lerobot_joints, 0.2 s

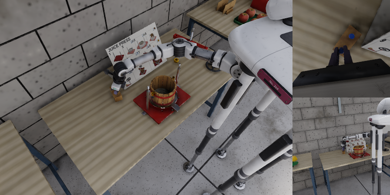R joints -28 84 -91 69 -106 77 -134, 564 601 798, 15 19 -97, 79 -61 1, 15. Torso joints 601. Base. Camera -228 721 1806, 54 -22 -81, -38 -93 0
{"j1.pos": -27.9, "j2.pos": 83.6, "j3.pos": -91.4, "j4.pos": 69.0, "j5.pos": -105.9, "j6.pos": 76.9, "j7.pos": -133.8, "grip.pos": 13, "t1.pos": 601.5, "forward.pos": 0.0, "left.pos": 0.0, "turn_left.pos": 0.0}

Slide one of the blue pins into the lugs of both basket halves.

{"j1.pos": -26.3, "j2.pos": 86.1, "j3.pos": -90.1, "j4.pos": 71.9, "j5.pos": -104.1, "j6.pos": 79.2, "j7.pos": -134.1, "grip.pos": 0, "t1.pos": 601.5, "forward.pos": 0.0, "left.pos": 0.2, "turn_left.pos": 0.0}
